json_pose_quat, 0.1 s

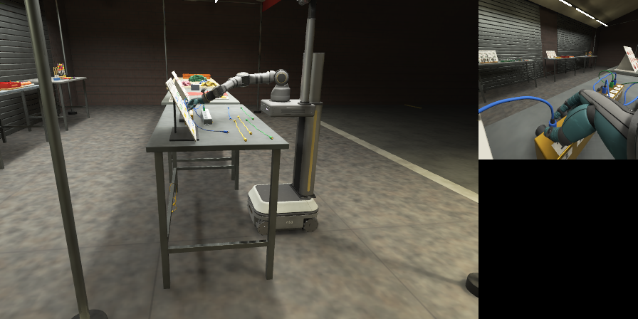R 693 175 911, 67 29 -68, 47 -88 9, 9, tips 14 24 105, 14 56 106, 6 36 58. Base. Camera 682 2098 1203, -15 -94 -31, -99 16 2
{"arm": {"position": [0.693, 0.175, 0.911], "rotation": [0.055, -0.886, -0.238, -0.394], "gripper": 0.009, "thumb": [0.014, 0.024, 0.105], "index": [0.014, 0.056, 0.106], "middle": [0.006, 0.036, 0.058]}, "base": [0.000, 0.000, 0.000]}

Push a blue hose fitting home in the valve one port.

{"arm": {"position": [0.694, 0.176, 0.916], "rotation": [0.022, -0.887, -0.251, -0.387], "thumb": [0.014, 0.023, 0.105], "index": [0.013, 0.055, 0.106], "middle": [0.006, 0.036, 0.060]}}
